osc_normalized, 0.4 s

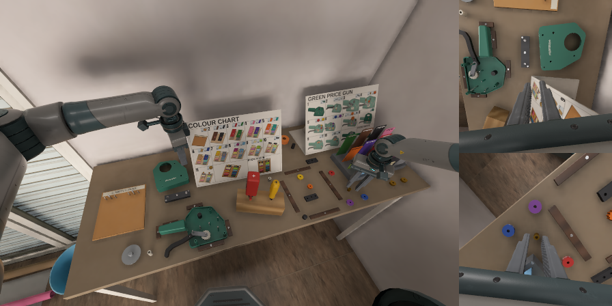R 539 -578 41, 0 0 -100, 56 83 0, 25. L 605 146 200, 0 0 -100, 92 38 0, 18. Base. Camera 135 -7 769, 65 -4 -76, -6 -100 0

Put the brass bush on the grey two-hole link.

[-0.005, 0.009, 0.004, 0.000, 0.000, 0.000, 0.61, 0.000, 0.000, 0.000, 0.000, 0.000, 0.000, 0.72, 0.000, 0.000, 0.000]
